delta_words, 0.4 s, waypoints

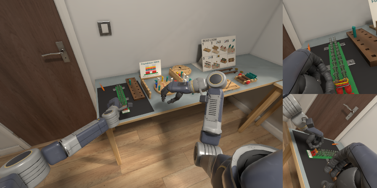R 132 425 444, -32 94 13, -87 -35 35, 14, tips 15 32 124, 21 62 126, 3 62 125, -13 62 122, -27 64 110. L -132 569 536, 22 84 49, 45 36 -82, 0, tips 18 -40 106, 19 -51 107, 6 -45 63, -10 -43 56, -22 -42 51. Base. Camera 597, 0 65 76, 100 0 0

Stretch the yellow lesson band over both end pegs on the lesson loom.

R left 1 ccw 1 close 1t500501500i500500500m500500500r500500500l500500500 L right 1 near 8 tipaway 0t500494496i501505497r499501500l500500500 B501500500
